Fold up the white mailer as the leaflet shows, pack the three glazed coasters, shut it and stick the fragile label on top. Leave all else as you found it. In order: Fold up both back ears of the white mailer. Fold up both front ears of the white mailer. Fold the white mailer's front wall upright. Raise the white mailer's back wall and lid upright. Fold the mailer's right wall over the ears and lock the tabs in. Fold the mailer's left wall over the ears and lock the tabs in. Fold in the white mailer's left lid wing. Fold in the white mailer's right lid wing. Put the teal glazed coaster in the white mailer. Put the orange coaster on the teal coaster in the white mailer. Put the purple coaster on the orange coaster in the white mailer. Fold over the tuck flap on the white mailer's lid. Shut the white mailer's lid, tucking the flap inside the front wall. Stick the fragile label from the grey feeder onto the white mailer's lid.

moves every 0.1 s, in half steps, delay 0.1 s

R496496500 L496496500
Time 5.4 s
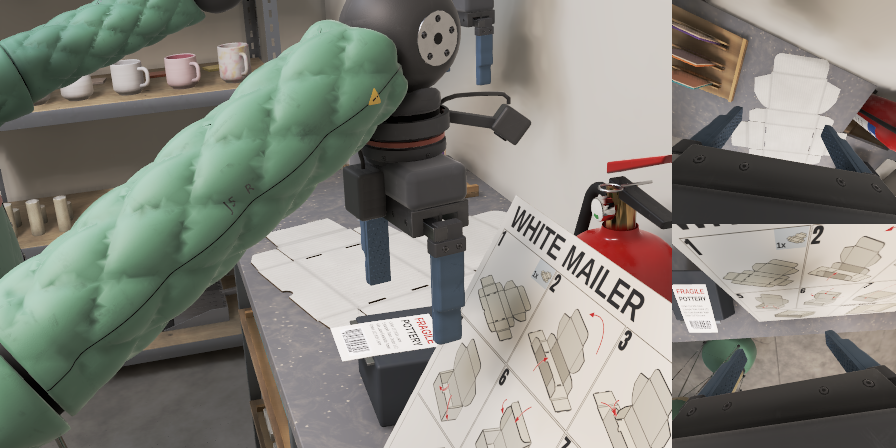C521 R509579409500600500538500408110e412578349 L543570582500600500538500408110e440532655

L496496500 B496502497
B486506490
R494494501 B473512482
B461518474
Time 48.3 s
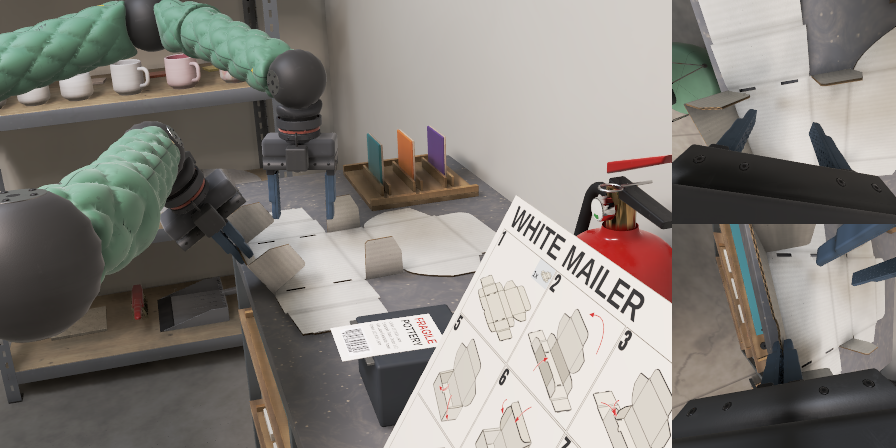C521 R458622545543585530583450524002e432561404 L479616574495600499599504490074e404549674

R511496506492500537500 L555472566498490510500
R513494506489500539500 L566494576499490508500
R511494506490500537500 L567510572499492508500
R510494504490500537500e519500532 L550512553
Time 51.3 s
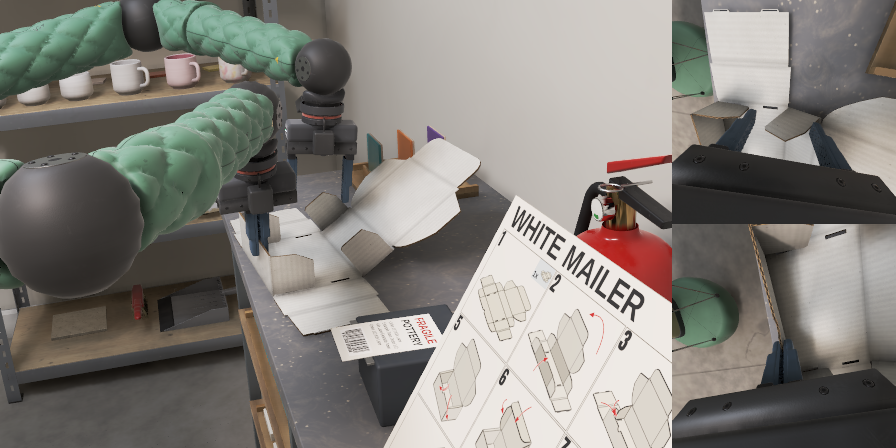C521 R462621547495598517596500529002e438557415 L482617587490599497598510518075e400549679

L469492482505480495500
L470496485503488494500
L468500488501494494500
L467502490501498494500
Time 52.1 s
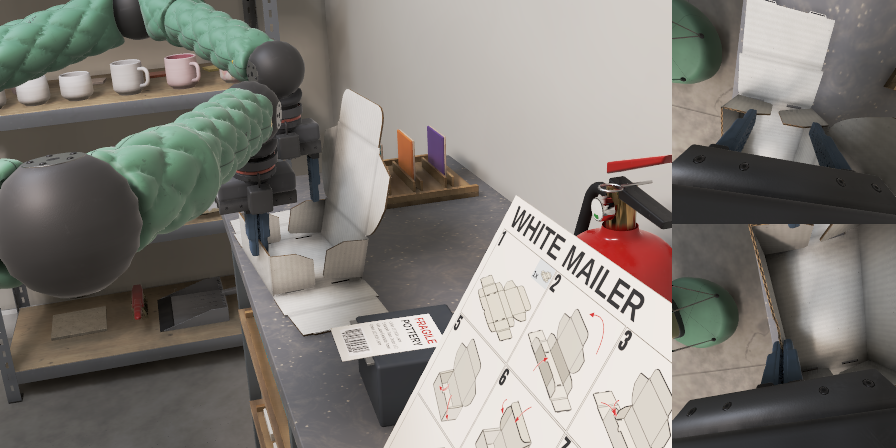C521 R462621547495598517596500529002e438558415 L471617582501600500596499528075e396545683

L487508496
L492508499
L496506499
L496506499
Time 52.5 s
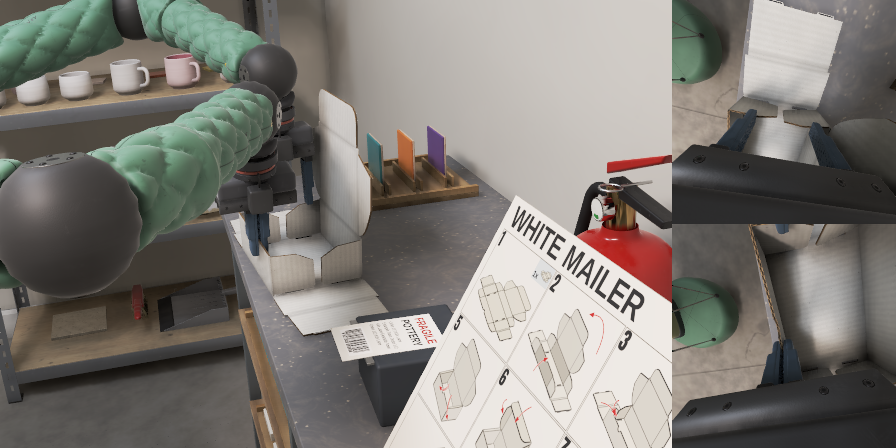C521 R462621547495598517596500529002e438558415 L470617582501600500596499529074e396545683

hold
R502512500500506500540 L496506499500502502496
R502510500500506500540
R500506500500506498540
R498494502500504498525 L498506500500500502500
R498478500
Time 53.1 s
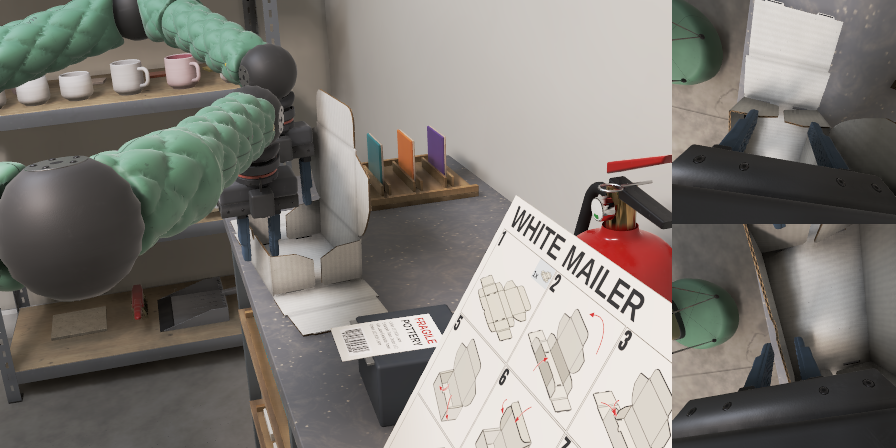C521 R463623547495598517596500528041e438558415 L470617582501600501596499528070e396545683

R503446494500504500500
R508420487500508500500e493468495
R519436471498520500500e488472486 L498508502
R530472454496530501500e486488477 L497510504
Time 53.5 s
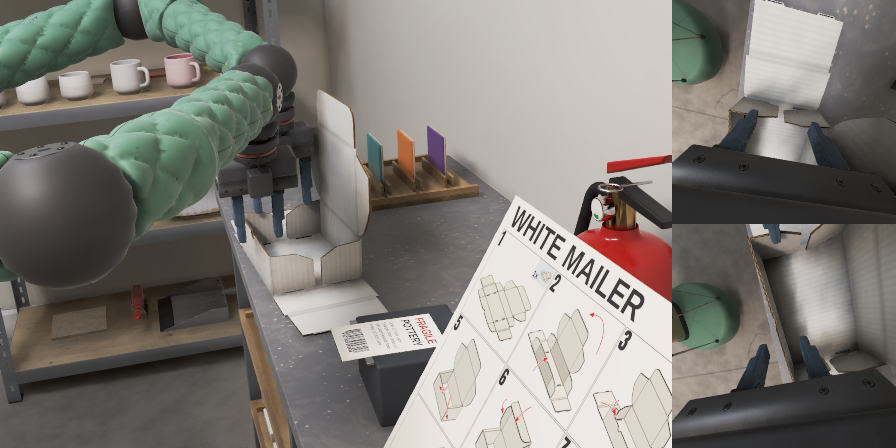C521 R464613545496598517597500524042e437553413 L470617582501600501596499528070e396545683

R536492445495534503500 L497510504
R538496444496536501500
R538496446496536501500
R536496443496536501500
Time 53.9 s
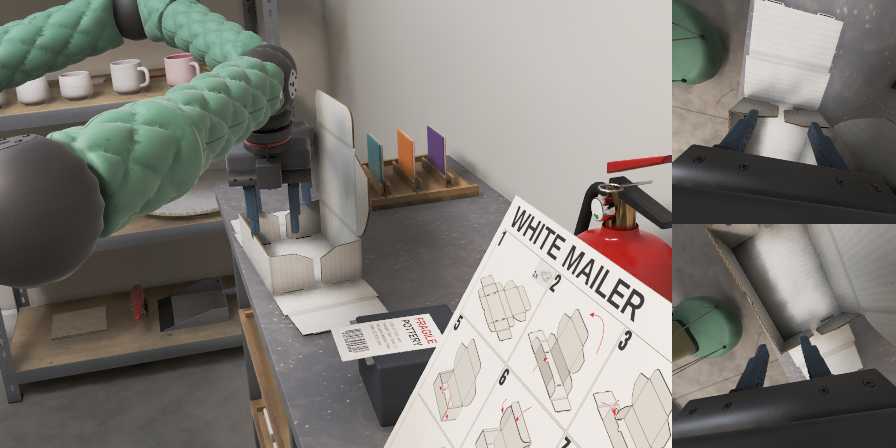C521 R473609533499599515600502496044e431551405 L469617582501600500596499528070e396545683

R536498445496536501500e486502477
R536498445496536501500e487498482
R536496445495536503500e489500484
R536496445495536503500e490502486
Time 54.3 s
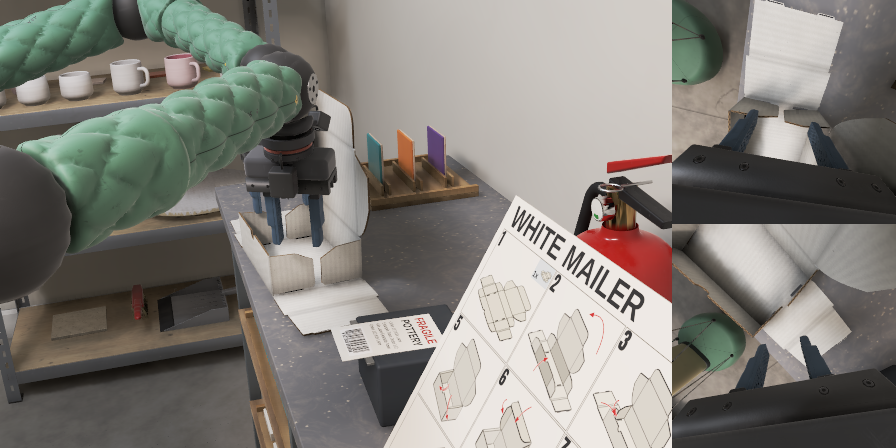C521 R481609520500599512595503469044e427551398 L469617582501600500596499528070e395545683

R538496446494536501500
R536496445494534501500
R536498445496536501500
R533502451496536501500
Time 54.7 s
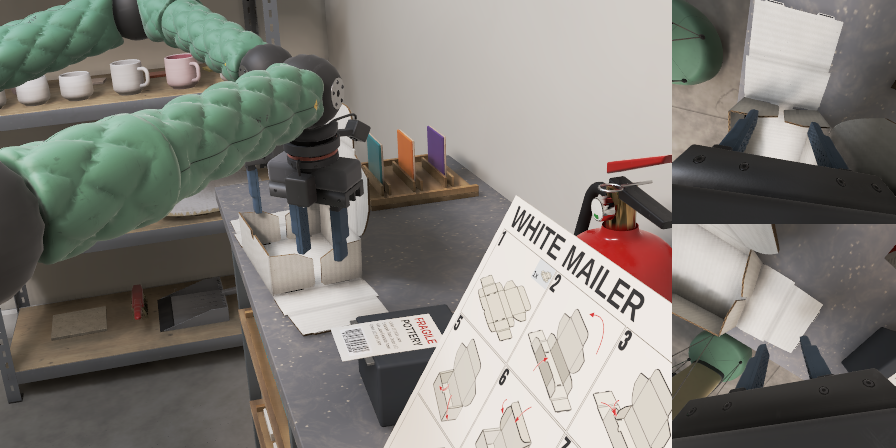C521 R489609508501600508583504445044e424551394 L469617582501600500596499528070e395545684

R528508456496534501500e498502498
R525516462496536501500
R520524467496536501500
R515532474496534501500
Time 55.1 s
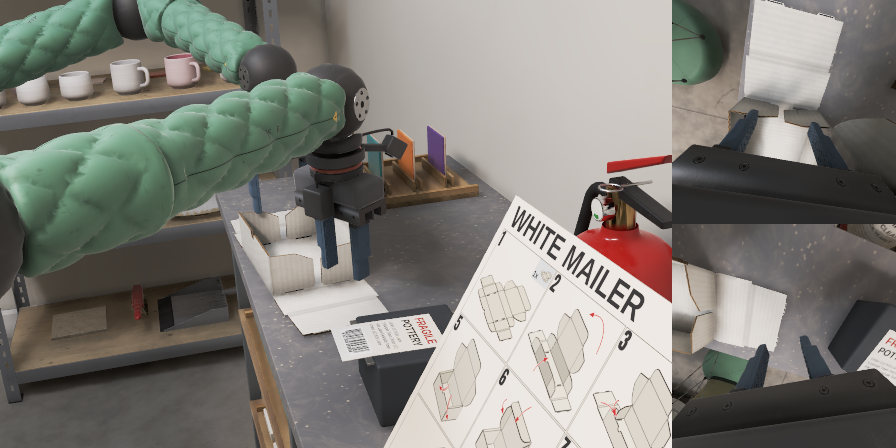C521 R496612498501600505565503424044e422552392 L469617582501600500596499528070e395545684

R511542482496536501500
R506550489496536501500
R501556494495536503500e515514517
R498556498496532501500
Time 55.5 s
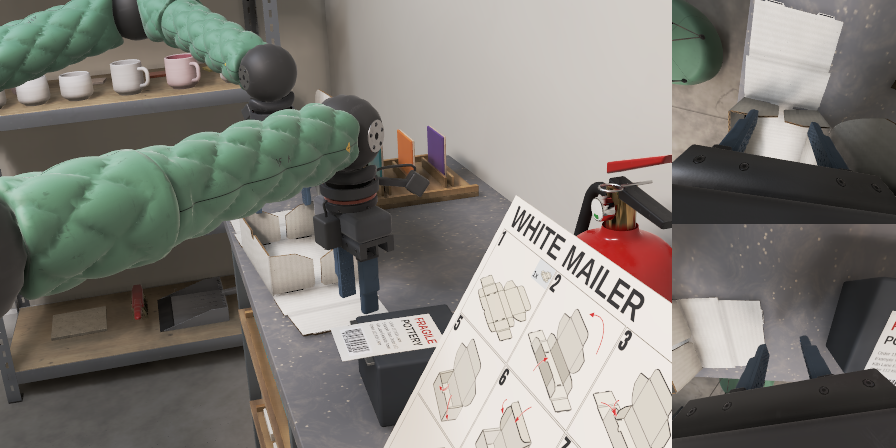C521 R498621494501600502545502411044e423555392 L469617582501600500596499528070e395545684

R498532502496520499500
hold
hold
hold
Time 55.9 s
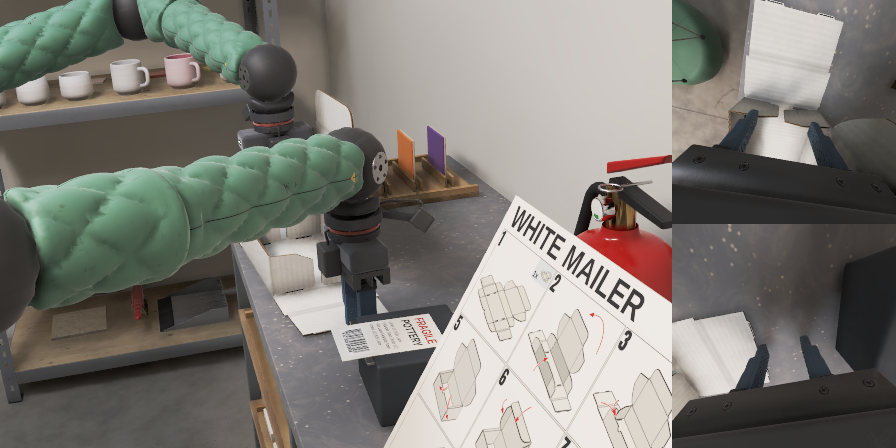C521 R498629494500600500531500405044e424556393 L469617582501600500596499528070e395545684

hold
hold
R500496502
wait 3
R498508502
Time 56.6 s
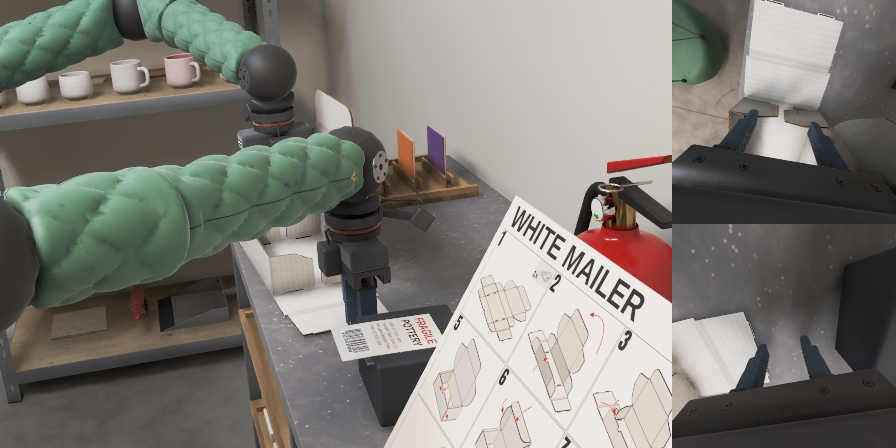C521 R498629494500600500531500405044e424556393 L469617582501600500596499528070e395545684

R498518502502500500500
R497516506
R496508510
R493500515
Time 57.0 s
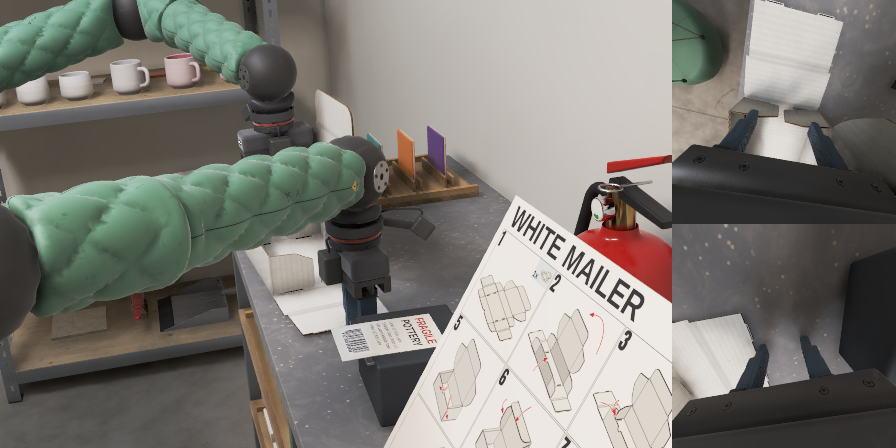C521 R498632495500600501531501405044e424558394 L469617582501600500596499528070e395545684

R493496515
R494484513
R494470511
R494464513506500503500
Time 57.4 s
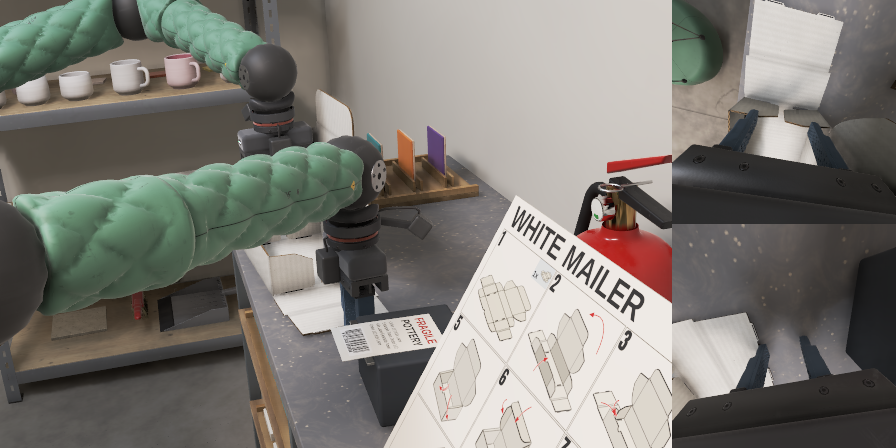C521 R497632496500600500531500405043e425557394 L469617582501600501596499528070e395545684

R493466515513500504500
R493472517521500506500
R492478521529500509500e495518491
R497488532533500510500e499520496
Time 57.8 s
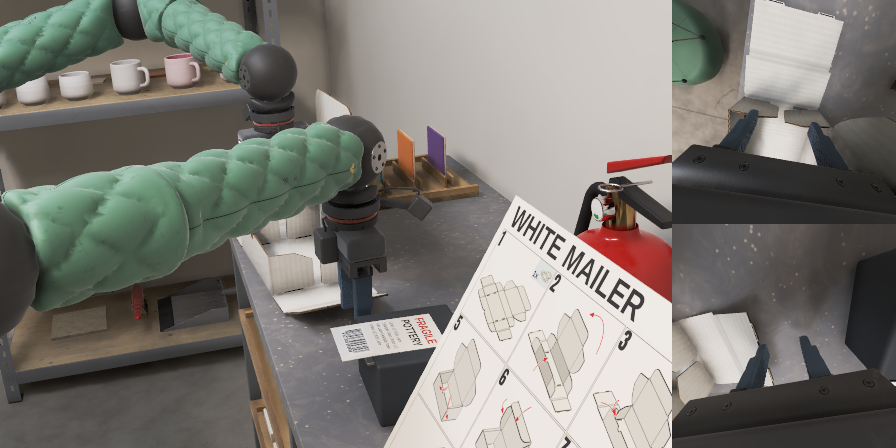C521 R497624499497599511530511405043e423558391 L469617582501600501596499528070e395545684

R501498541531502509500
R503508543526502500500
R504516545524504492500
R507512542521508485500
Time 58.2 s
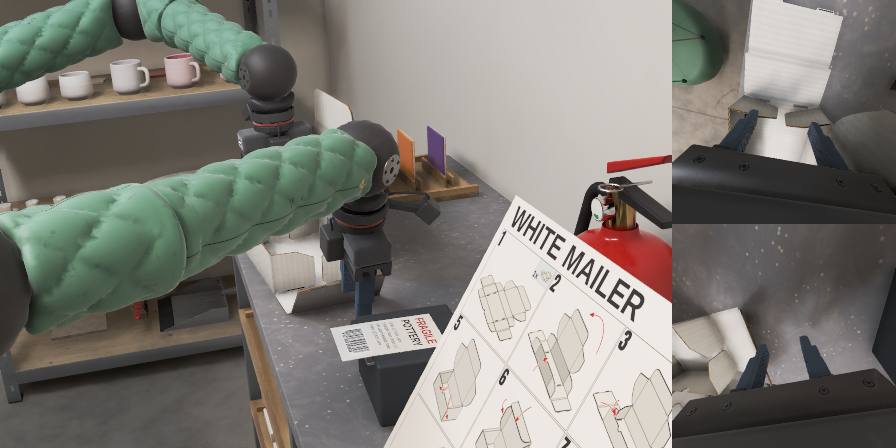C521 R497624505493595529529530409044e422561391 L469617582501600501596499528070e395545684

R504504537517508483500
R498488536521510481500
R492470535527512482500
R487462538529512483500
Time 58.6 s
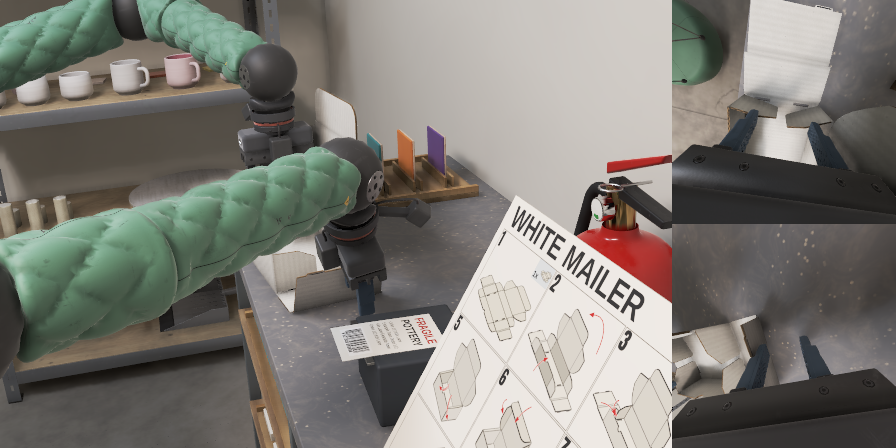C521 R498625514507589545527542413044e419566386 L470617582501600501596499528070e395545684

R483462542529514483500e485510483
R482466546523514482500e492502490
R481470550516514478500
R479478553510514475500
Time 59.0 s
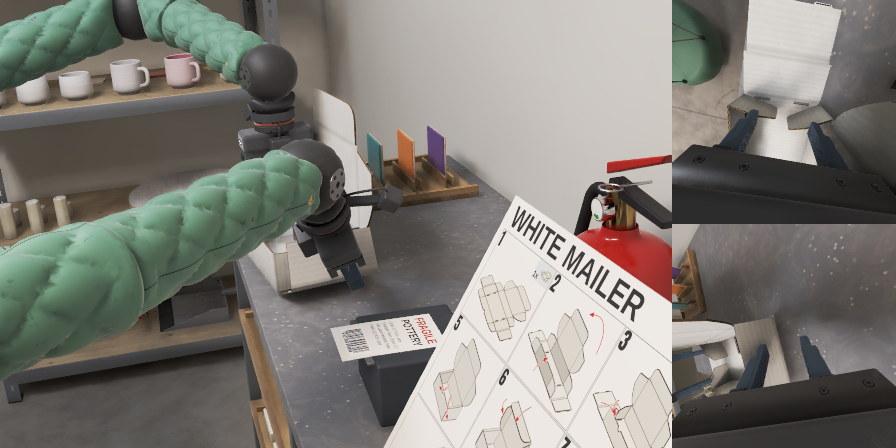C521 R496617522524577559525554419044e416566383 L469617582501600501596499528070e395545684

R478484555508516475500
R478490555502516474500
R476496555496512475500
R479500551486508477500
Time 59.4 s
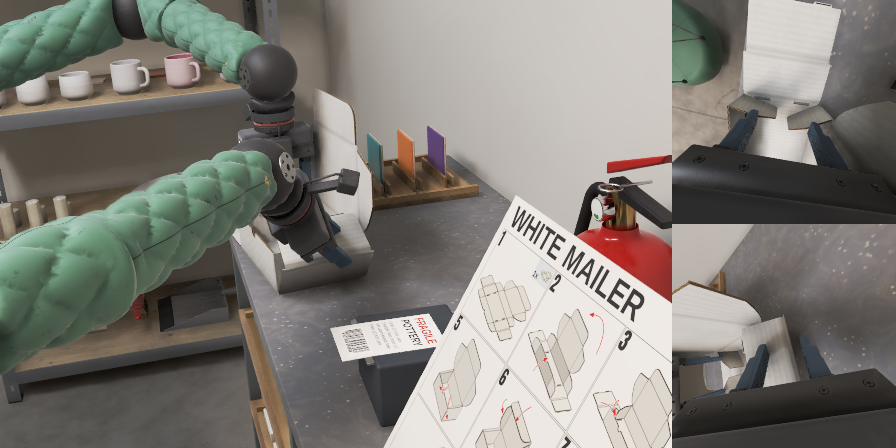C521 R492615534545568558526552419044e419567387 L469617582501600501596499528070e395545684

R483504542475506479500e547488557
R489508527468502484500
R494514513466500488500
R497518506464500488500
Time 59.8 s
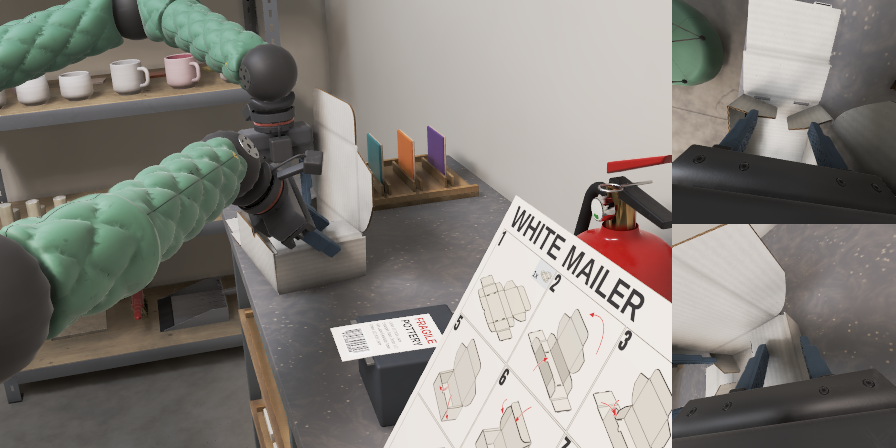C521 R489616541556570543529532410044e427563397 L469617582501600501596499528070e396545683

R497520504463500490500
R499518504465500490500e534476552
R500518502469502491500
R501518494481502495500
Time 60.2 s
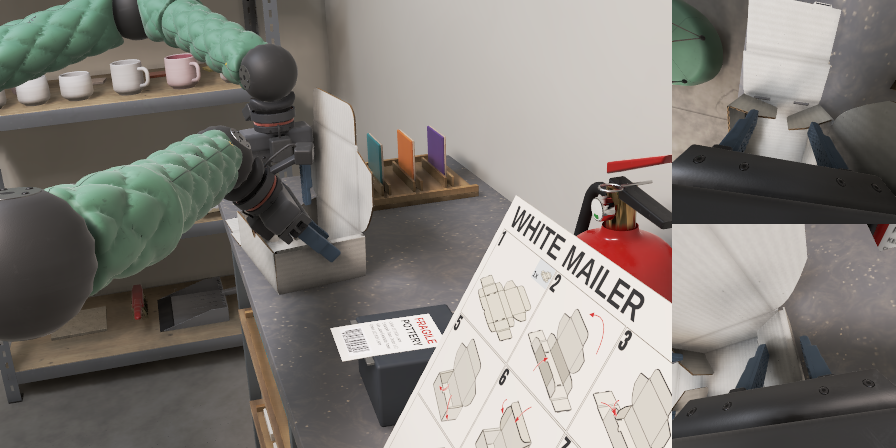C521 R489621542562574525531506405044e434558406 L469617582501600501596499528070e396545683

R503516484
R506516477
R504512478
R502506486
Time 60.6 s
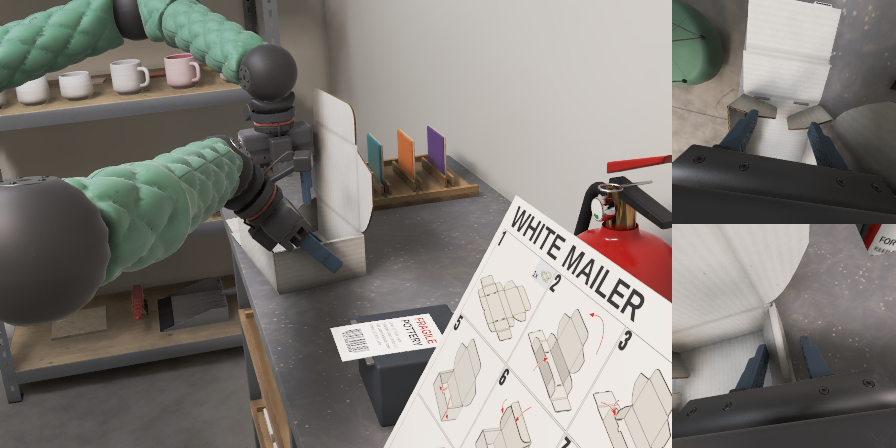C521 R490624539563575520530500405044e433559406 L469617582501600501596499528070e396545683

hold
hold
R501504494498500500463
hold
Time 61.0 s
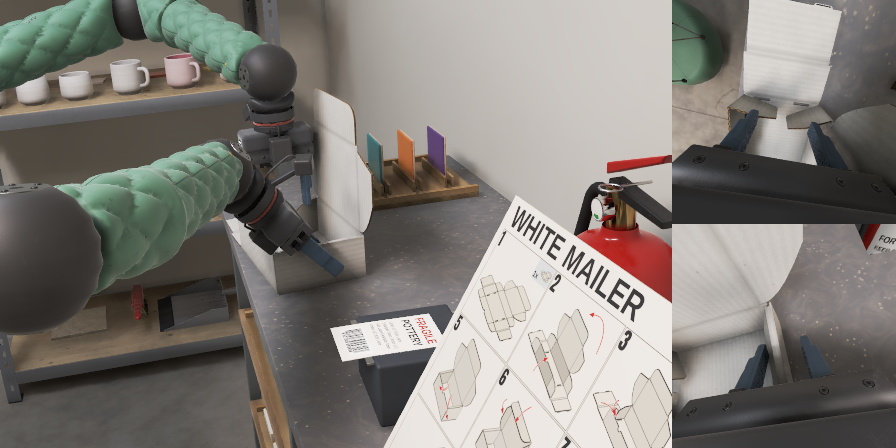C521 R490624538563574522531501405045e432560404 L469617582501600500596499528070e396545683

hold
R503506494
R503506494
hold
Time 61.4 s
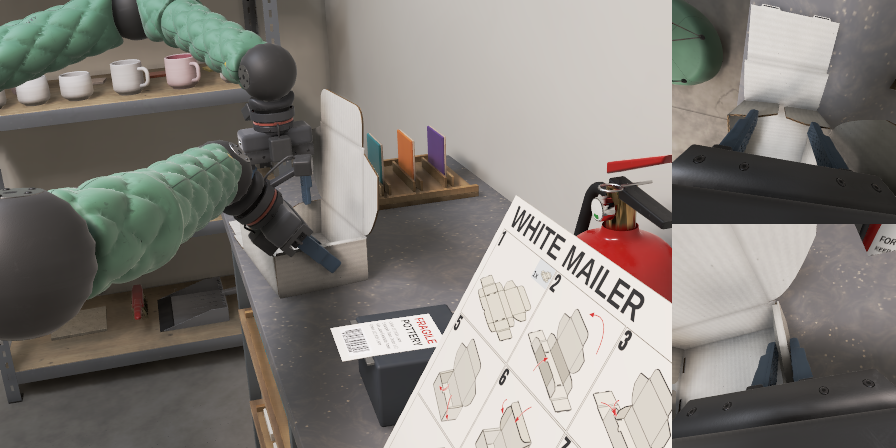C521 R490624537564573524532503405015e431561403 L469617582501600500596499528070e396545683

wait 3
R500510500
hold
R500516500
R500522500
R502526500
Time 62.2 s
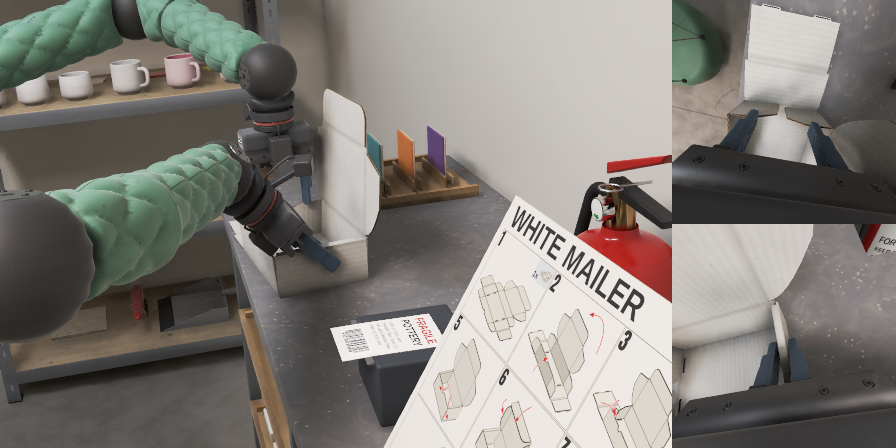C521 R490624537564573523532502405014e432561403 L469617582501600500596499528070e396545683

R502532500494504501500
R506534501496504497500e513510518
R508538501497504495500e513514518
R511542504497504493500
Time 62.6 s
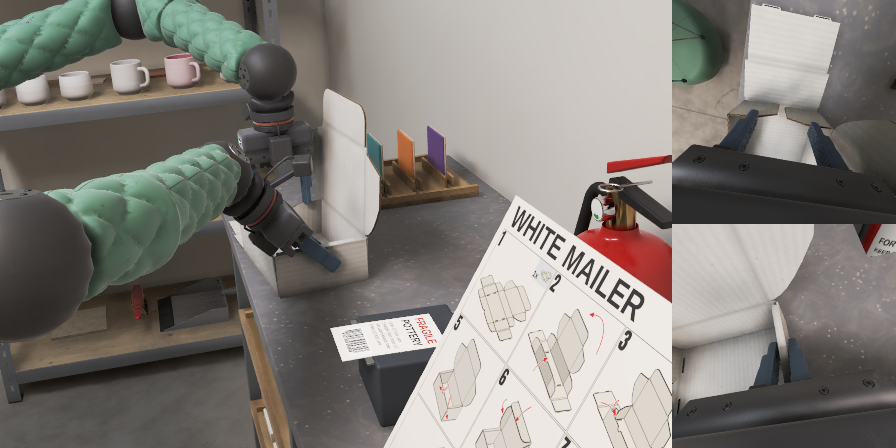C521 R490624537565572524532502405014e432560403 L469617582501600500596499528070e396545683

R513546504497504491504
R513542506499504494505
R500492502502500498500 L500500502
R500486502
